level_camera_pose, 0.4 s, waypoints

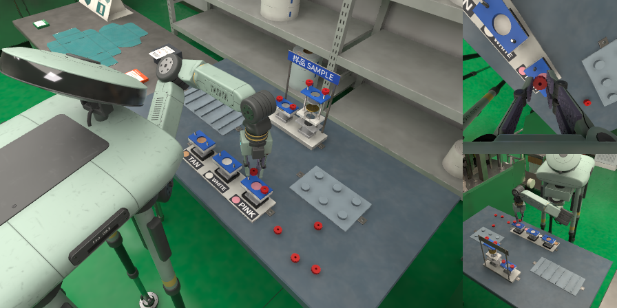R 68 763 646, 0 100 0, 99 0 11, 23. Base. Camera 899, 0 73 68, 100 0 0
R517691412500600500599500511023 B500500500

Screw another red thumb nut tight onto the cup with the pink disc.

R514696414500600500593500537016
